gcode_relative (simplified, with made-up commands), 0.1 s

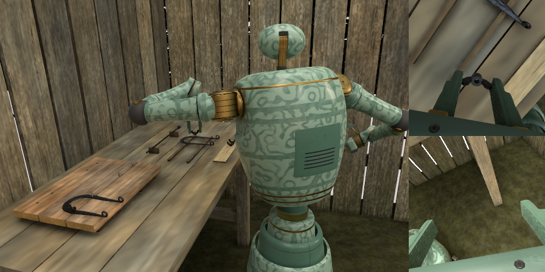R 338 -475 728, 57 62 -54, 68 -72 -13, 110. L 430 241 936, 17 -8 -98, -27 -96 3, 37. Base. Camera -999 704 1448, 89 -31 -34, -35 -94 -5

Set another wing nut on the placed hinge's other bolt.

T2 G91 G1 X2.9 Y23.6 Z3.5 A-1.2 B-1.7 C5.7 S27.3
